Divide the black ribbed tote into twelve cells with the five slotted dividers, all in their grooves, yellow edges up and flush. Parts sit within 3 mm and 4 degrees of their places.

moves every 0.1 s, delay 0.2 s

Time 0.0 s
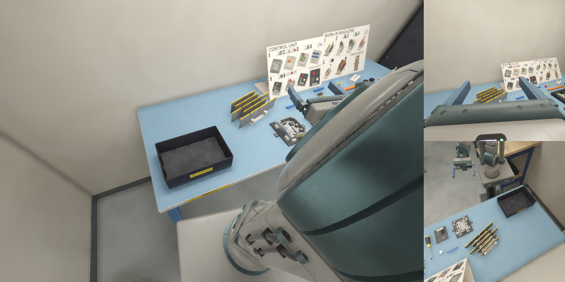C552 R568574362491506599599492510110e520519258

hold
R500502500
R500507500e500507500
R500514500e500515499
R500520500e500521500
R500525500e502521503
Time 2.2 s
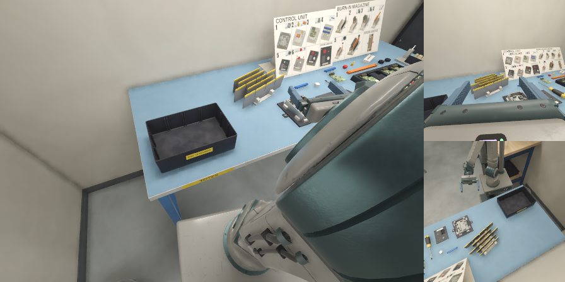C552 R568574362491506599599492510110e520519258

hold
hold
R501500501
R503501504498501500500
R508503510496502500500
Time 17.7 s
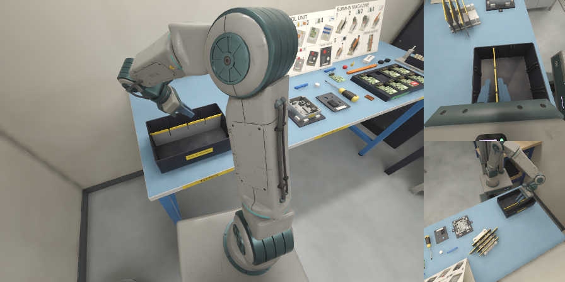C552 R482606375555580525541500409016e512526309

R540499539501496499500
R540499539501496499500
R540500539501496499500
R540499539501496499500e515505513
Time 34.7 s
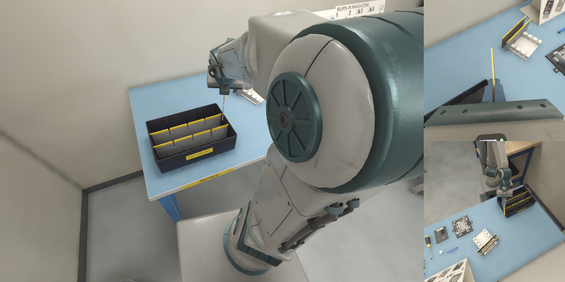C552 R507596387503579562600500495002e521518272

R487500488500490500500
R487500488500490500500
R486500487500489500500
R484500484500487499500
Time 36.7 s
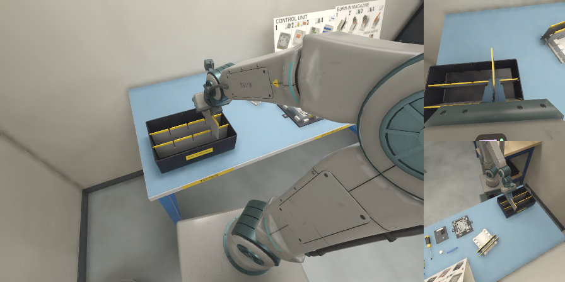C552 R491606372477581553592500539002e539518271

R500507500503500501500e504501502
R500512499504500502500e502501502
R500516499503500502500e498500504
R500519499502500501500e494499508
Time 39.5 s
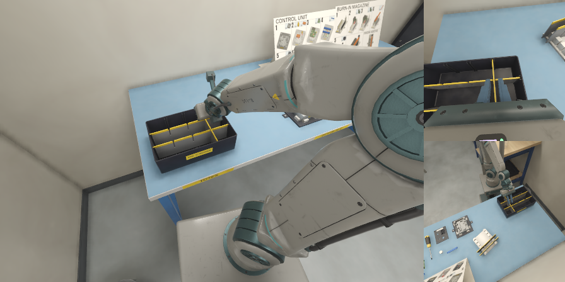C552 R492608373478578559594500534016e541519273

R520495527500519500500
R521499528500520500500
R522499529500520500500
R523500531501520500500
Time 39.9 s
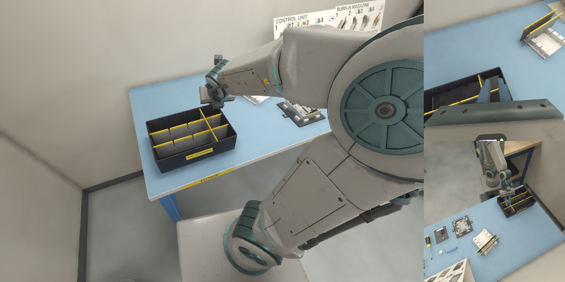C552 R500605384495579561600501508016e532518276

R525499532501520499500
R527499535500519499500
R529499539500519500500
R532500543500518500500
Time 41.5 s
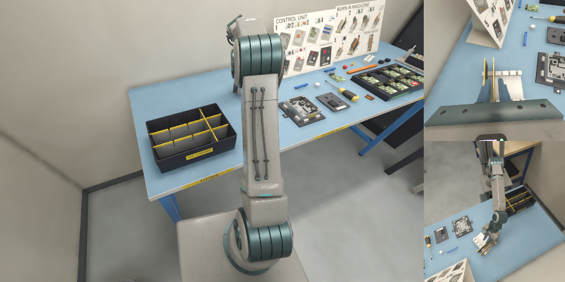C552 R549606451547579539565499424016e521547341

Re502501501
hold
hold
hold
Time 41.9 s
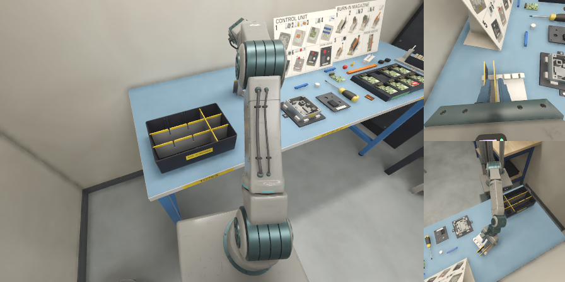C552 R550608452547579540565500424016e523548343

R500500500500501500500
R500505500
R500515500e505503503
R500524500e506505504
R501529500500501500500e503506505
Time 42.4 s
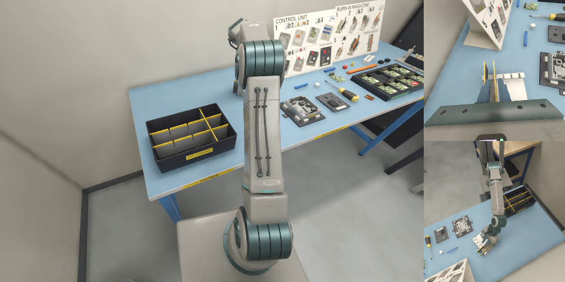C552 R549609453547579539564500423016e524549343

R500528500
R500524500
R500518499
R500510499
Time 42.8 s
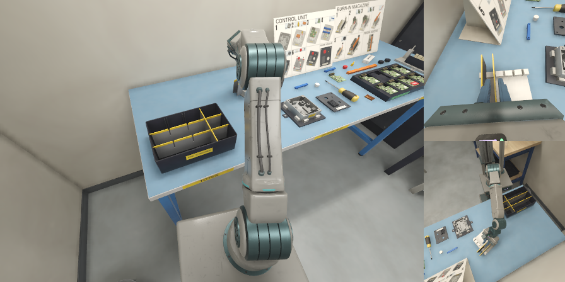C552 R549621453548579539563500423016e524552346

R500503500
hold
R500500500500500500484
hold
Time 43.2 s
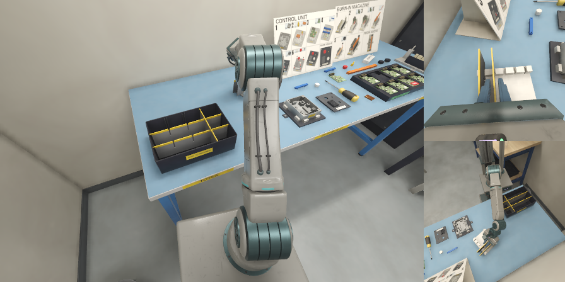C552 R550624453548579539563500423016e524552346

hold
hold
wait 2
R500489500
R500477500
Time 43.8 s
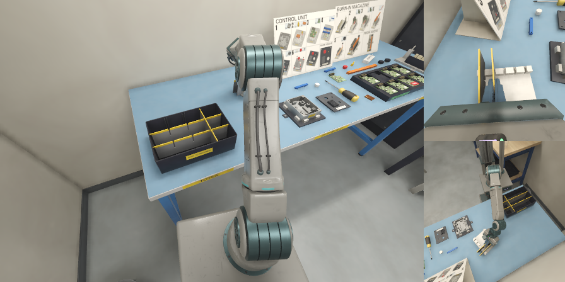C552 R550624452548579539563500423002e524552346

R500462500
R500453500
R497448496500499500500
R492450490500497500500
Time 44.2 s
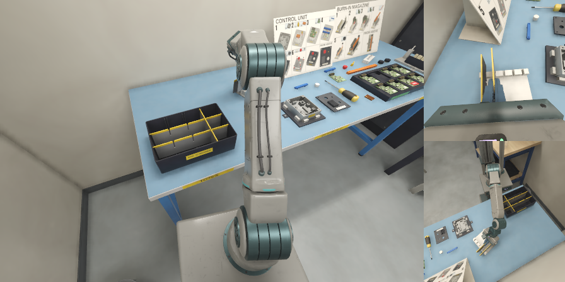C552 R550613452548579539563500423002e525549344

R481466478500493500500
R471483467500490500500
R465495459500488500500
R464498458500487500500
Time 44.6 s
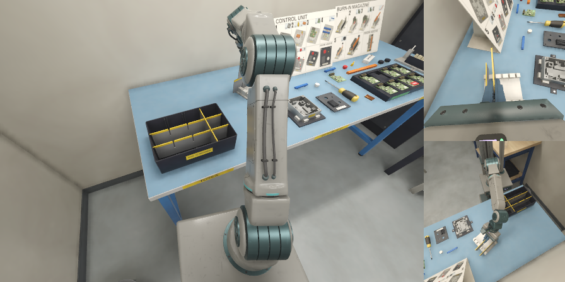C552 R544596446545579542569500427002e524539332

R464500458499487500500
R464501458499487501500
R463501458499487501500
R464500457500487500500
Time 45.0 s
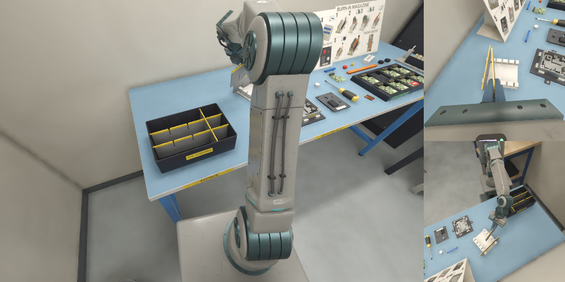C552 R529596429537578550581500441002e523527314

R464500457500488500500
R463500457500487500500
R463500458499486501500
R463500458499485501500
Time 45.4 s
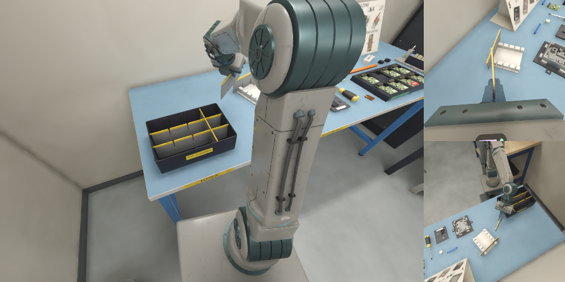C552 R513596409526578557591500459002e522521297

R464501459499484500500
R465501460500482500500
R467500463500481500500
R469500466499481501500
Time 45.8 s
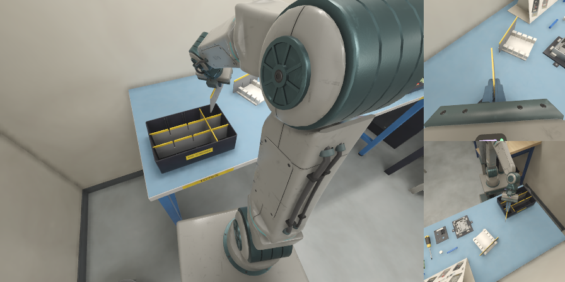C552 R500596394514578560597500478002e523518281

R471501469499481500500
R473501470500481500500
R474500471500481500500
R475500472499482501500e513501483
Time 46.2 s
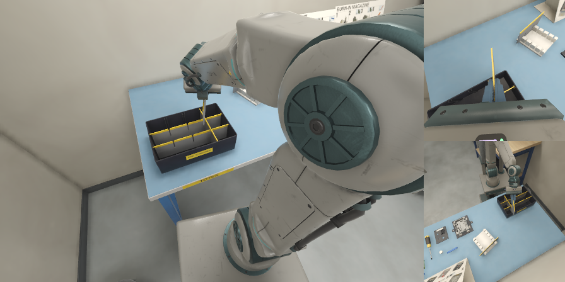C552 R486597378495578562600499508002e525518269

R477501474499482500500e517501489
R479503475500483500500e519501494
R485509482500488500500e513501500
R491513490500494500500e506500505
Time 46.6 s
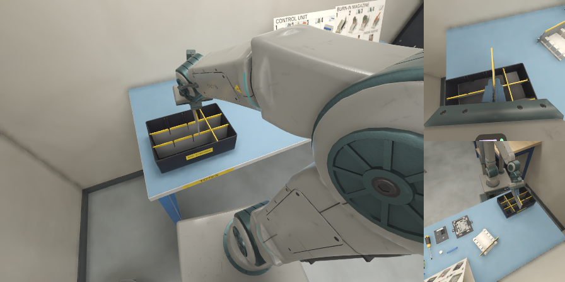C552 R477597368481579559595500531002e531518264

R496510497
R499504499500499500500
hold
hold
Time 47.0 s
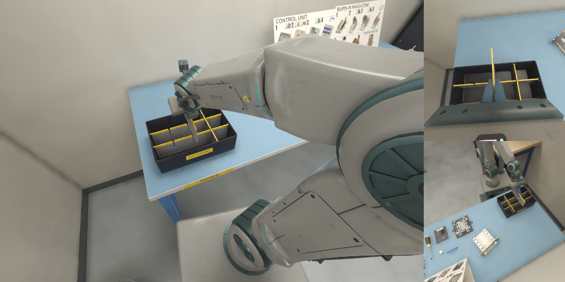C552 R474601364476578557592500539002e532518265

R500505500497500500500
R500511500495500499500
R500513500
R500511500498500499500
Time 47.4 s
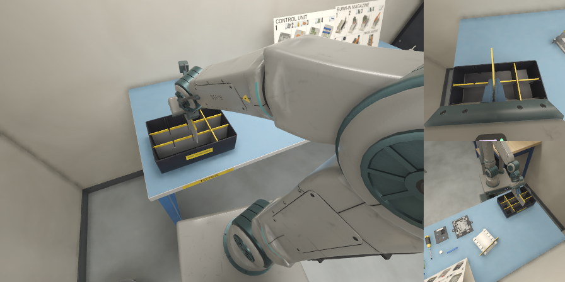C552 R474602364476580555592500539002e531518267

R500507501e500500508
R499505504500500500500e501500508
R499506502502500501500
R500508500503500501500
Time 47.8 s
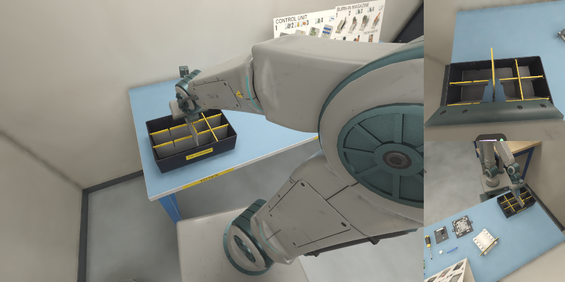C552 R474606365477582553592500539002e531518270

R500513499503499502500
R500516498503499502500
R499520498
R499522499
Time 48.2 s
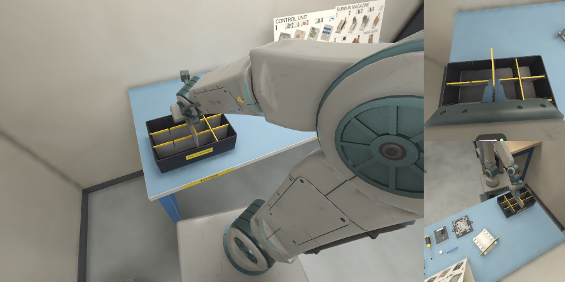C552 R474611364476579557592500539002e529518271

R499522500
R500521500
R499520500
R499519500
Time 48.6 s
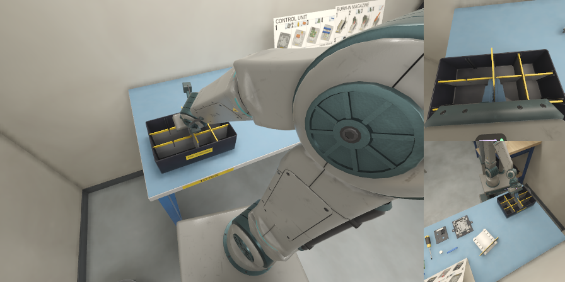C552 R474620364476578557592500539002e525518275

R499515500
R499512499
R499507499
hold
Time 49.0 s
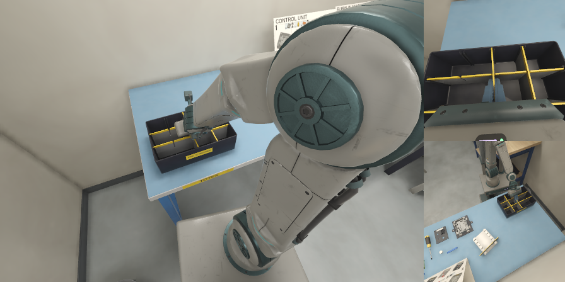C552 R474626365476578557592500539002e522518279

hold
hold
R499505499499500500514
hold
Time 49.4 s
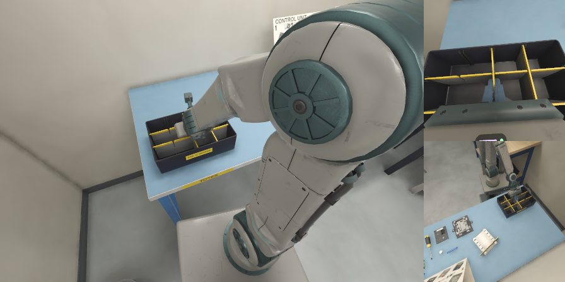C552 R474626365476578557592500539002e521518280

hold
hold
hold
hold
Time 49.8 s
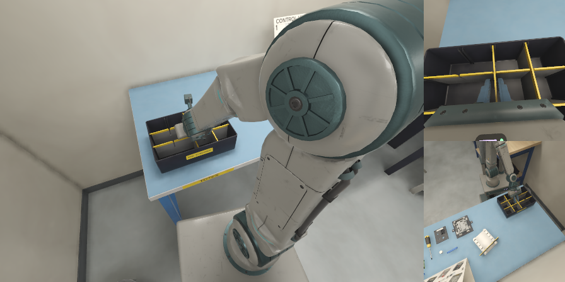C552 R474627364476579557592501539016e521518280

hold
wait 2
R501494501
R501487501
R500484500
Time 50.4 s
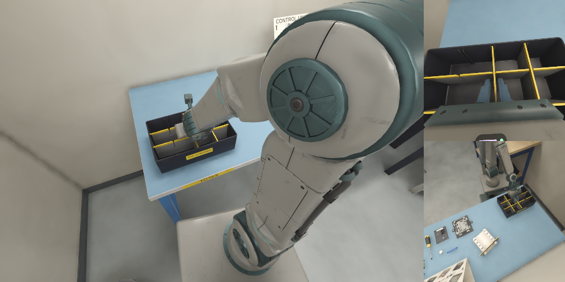C552 R474625364476578557592500539016e522518279

R500479500
R500470501
R501462501500501500500
R508464510500506500500
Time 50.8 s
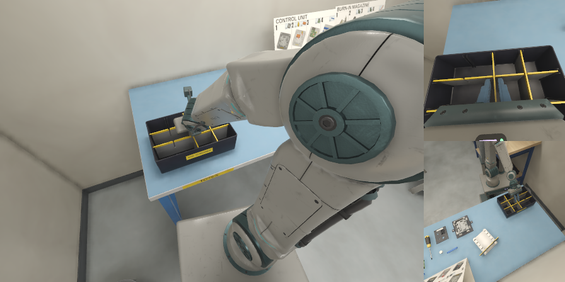C552 R474615365475578557592501539016e526518273

R516472521500513500500
R522484529500518500500
R524493531500520499500
R525499532500520499500
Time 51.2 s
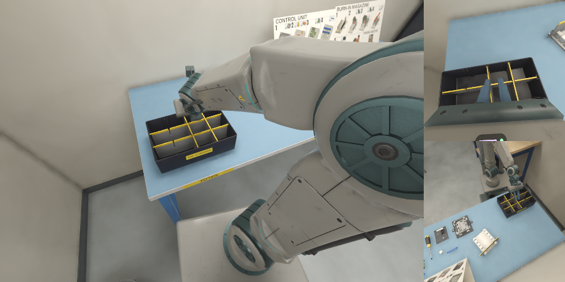C552 R481605373487579560598501521016e529518271

R525500533500520500500
R527500535501519500500
R529499536501519500500
R531499539500520499500
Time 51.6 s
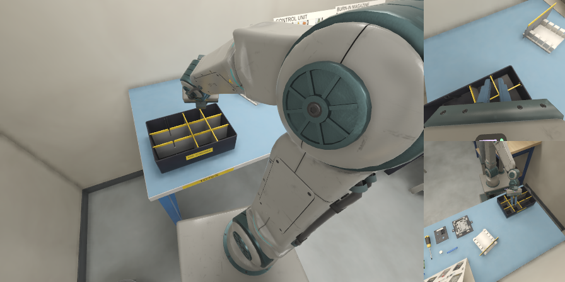C552 R490605385502579561600501496016e523518280

R533499542500520499500
R534500545500518500500
R536500546501516500500
R536499546501515499500e495512540
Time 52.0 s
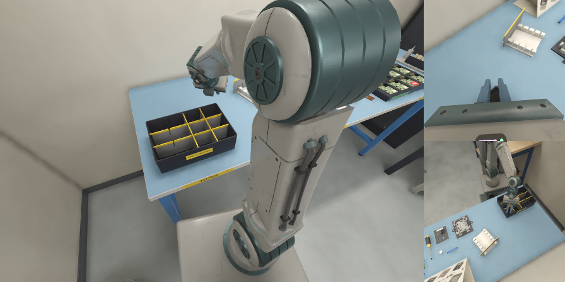C552 R505604405520579558594500466016e517520294

R535499546500514499500e497514541
R535499546500513500500
R534500546501513500500
R535500546501513500500
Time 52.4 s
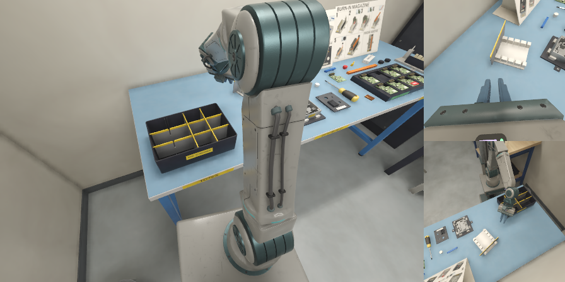C552 R519604424532579552586500448016e515526311

R535500546501513500500
R534499546500513500500
R533499546500513499500e510535547
R532500544501512499500e517538546
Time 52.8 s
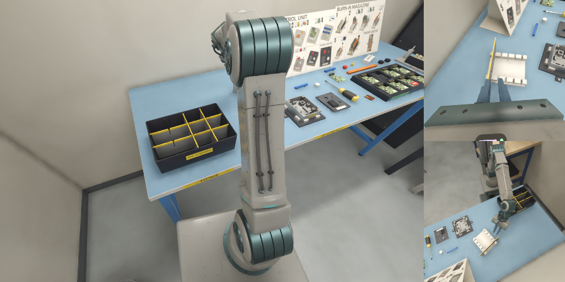C552 R532604441540579546576500435016e516537329

R531502540501511500500e518541543
R523506529501508500500e515534532
R512512516501505500500e509522519
R504510506
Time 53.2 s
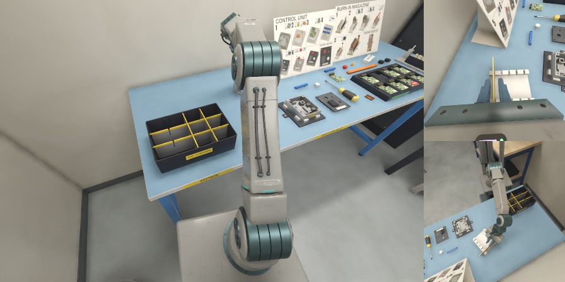C552 R544605457547579539565500424016e523553346

hold
hold
hold
hold
R501510500
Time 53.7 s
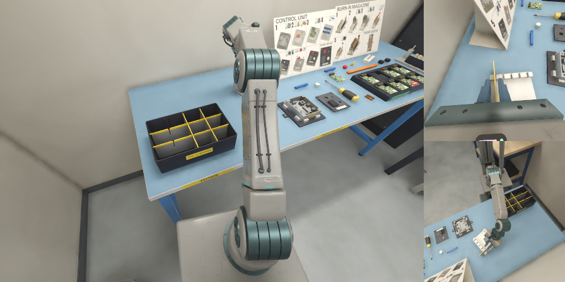C552 R545607458547579539563500423016e524555349

R501520500500499500500
R501528500
R501529500
R500526500
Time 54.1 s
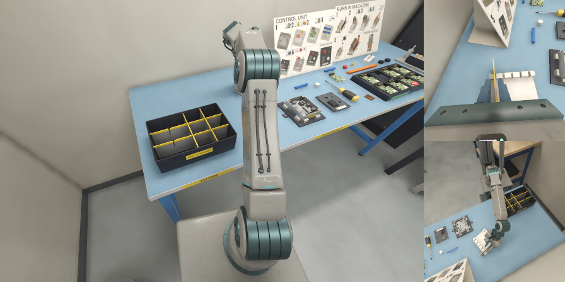C552 R545614458547579539564500423016e524556349

R500522500
R500513499
R500506499
R500501500
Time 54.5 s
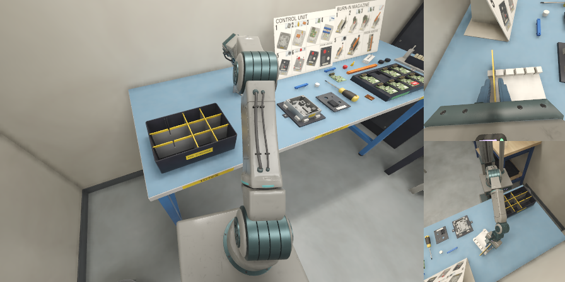C552 R545624458547579539564500423016e523557350

hold
R500500500500500500484
hold
hold
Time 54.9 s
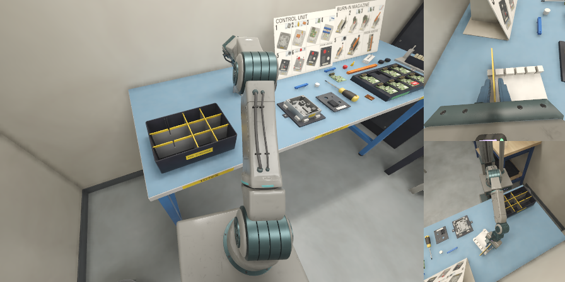C552 R545624458547579540564500423005e523557350

hold
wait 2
R500489500
R500476500
R500460500
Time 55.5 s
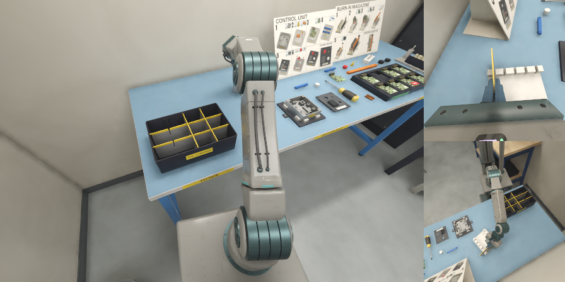C552 R545621458547579540564500423002e523557350

R499452499
R496448496500498500500
R491451490500496500500
R480466477500492500500
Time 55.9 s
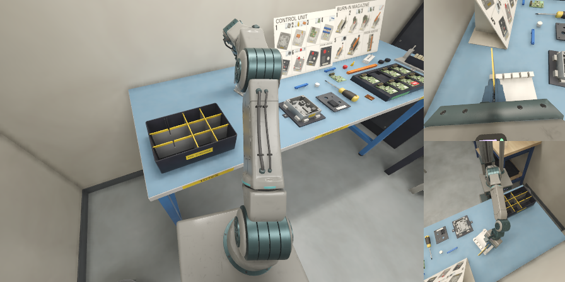C552 R544602457546579541566500424002e524553347

R469484466500487500500
R463495459500485500500e493457452
R462499457499484500500
R462501457499484500500
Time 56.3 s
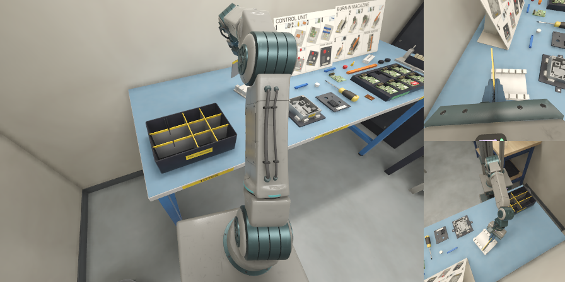C552 R532595443539578549578500437002e523538332

R462500457499484500500
R462500457499485501500
R462500458499485501500
R462500458500484501500
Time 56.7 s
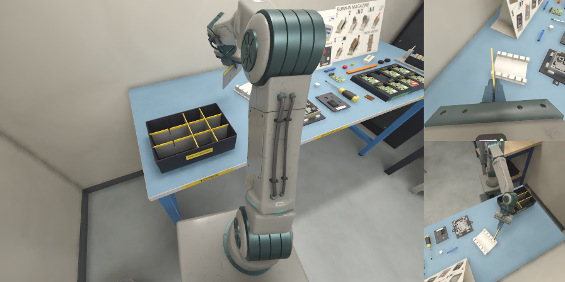C552 R518596427529578555589500454002e522527314

R462500457500484500500
R462500456499484500500
R462500457499484500500
R462500457500484500500
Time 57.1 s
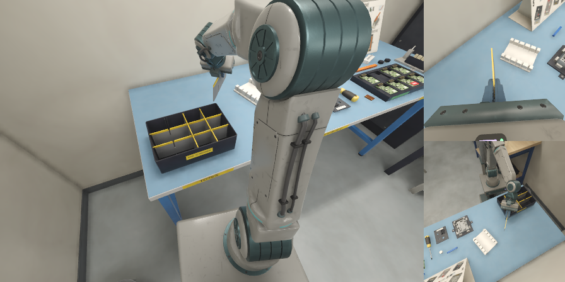C552 R502596410515578560597500475002e522521297

R461500457500484501500
R461500456499485501500
R462500456499485500500
R461500456500484500500
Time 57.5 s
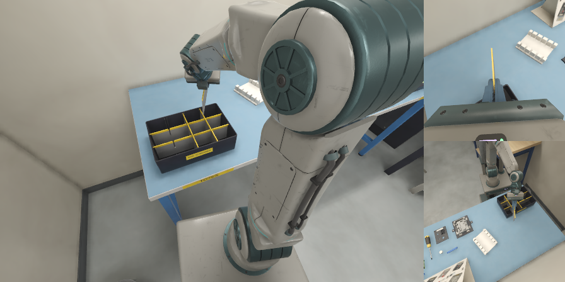C552 R486596391501578562600500498002e522518282

R461500456500484500500
R461501456499484500500
R462501457499484500500
R464501459500485501500
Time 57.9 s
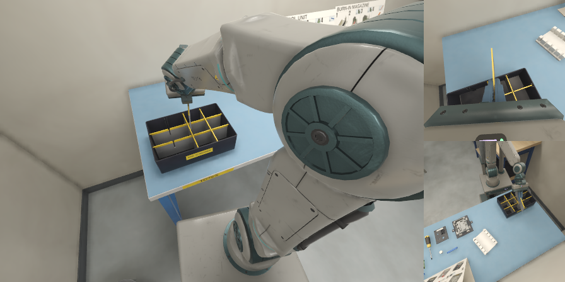C552 R471596373488578561598499520002e523518270

R468503462500487501500
R478509474499491500500e506501497
R489512487499495500500e503500504
R497510497
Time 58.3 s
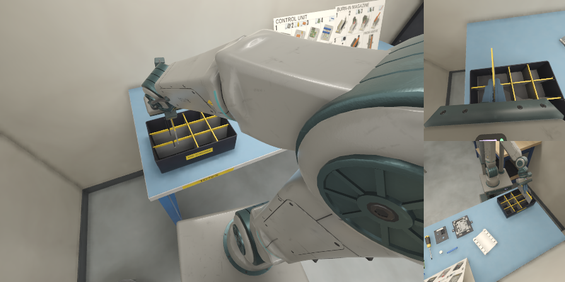C552 R458598358477578558593500537002e526518265

R499504499
hold
hold
R501506501498500499500
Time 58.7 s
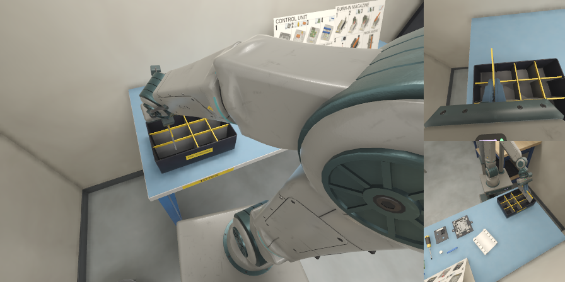C552 R457600357476579557592500539002e525518266

R501511501496500498500
R501513502497500498500
R500511501
R500508502
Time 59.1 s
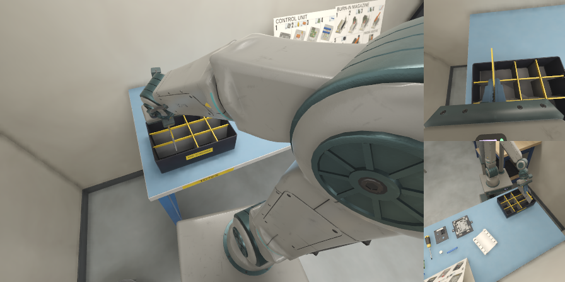C552 R457605357478581554592500539002e524518269

R499506503
R499506502501500501500
R500507500503500501500
R500512499504500502500
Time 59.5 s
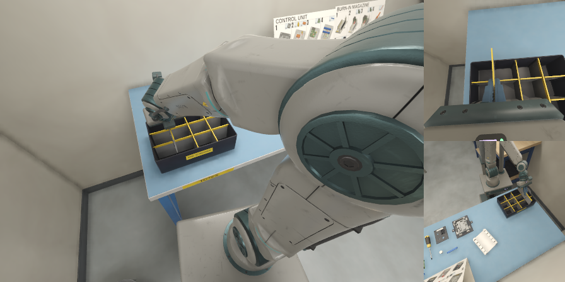C552 R457607358477581555592500539002e523518271

R500516499
R500519499
R500521499
R500522499
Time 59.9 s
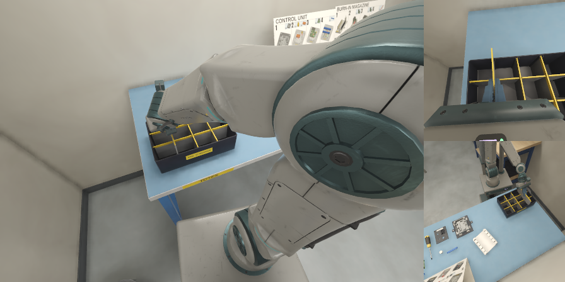C552 R457613358476579557592500539002e522518273

R500522500
R500520500
R500517500
R500514499
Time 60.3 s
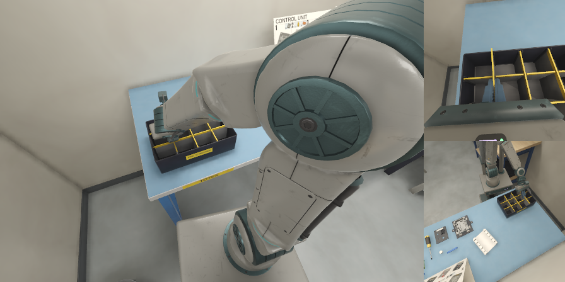C552 R457623358476579557592500539002e519518279

R499511499
R499506500501499501500
hold
hold
